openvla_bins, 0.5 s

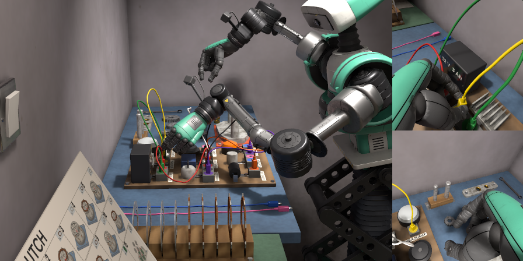R 32 -165 1753, -29 96 -2, -70 -20 68, 11, tips 15 28 124, 15 65 125, 7 43 74, -10 40 66, -21 39 59. L -92 50 1627, -62 65 44, 34 -28 90, 1, tips 15 -36 124, 16 -59 125, 7 -45 65, -10 -42 58, -21 -41 53. Base. Camera 591, -2 -96 -29

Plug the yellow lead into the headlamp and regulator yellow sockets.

128 128 128 128 128 128 29 128 128 128 128 128 128 128 128 128 128 128 128 128 128 128 129 134 130 126 128 128 0 128 128 128 128 128 128 128 128 128 128 128 128 128 128 128 128 128 128
